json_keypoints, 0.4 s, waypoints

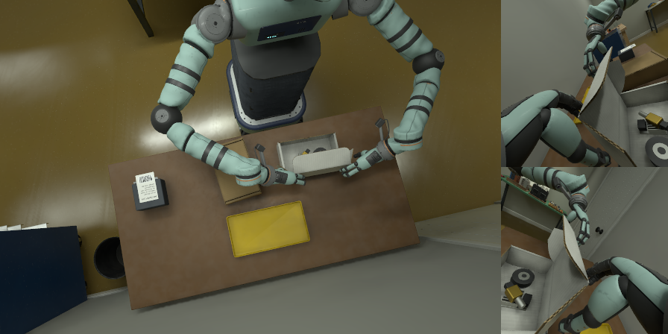R 571 -78 899, -7 31 -95, 51 83 23, 66, tips 12 0 105, 18 79 106, 3 79 106. L 574 124 900, -8 -33 -94, -54 81 -23, 66, tips 13 0 104, 18 -78 105, 3 -78 105. Base. Camera 661 -240 1975, -14 3 -99, 22 98 0
{"right": {"points": [579.8, -115.4, 1013.1, 549.3, -113.2, 889.4, 592.8, -42.3, 909.5], "thumb": [12.3, 0.4, 104.8], "index": [17.9, 78.7, 105.9], "middle": [3.1, 78.5, 105.6]}, "left": {"points": [584.3, 163.1, 1012.8, 551.2, 158.5, 889.9, 597.5, 89.3, 909.8], "thumb": [12.5, -0.1, 104.2], "index": [17.8, -78.3, 105.4], "middle": [3.3, -78.4, 105.2]}, "base": [0.0, 0.0, 0.000]}

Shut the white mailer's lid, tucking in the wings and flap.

{"right": {"points": [566.5, -109.3, 1010.3, 537.8, -99.9, 886.6, 587.3, -34.3, 909.5], "thumb": [12.3, 0.4, 104.9], "index": [17.9, 78.9, 105.9], "middle": [3.1, 78.7, 105.6]}, "left": {"points": [573.6, 155.8, 1010.3, 543.4, 146.0, 887.0, 591.5, 79.3, 910.1], "thumb": [12.6, -0.1, 104.1], "index": [17.7, -78.5, 105.4], "middle": [3.3, -78.3, 105.2]}}
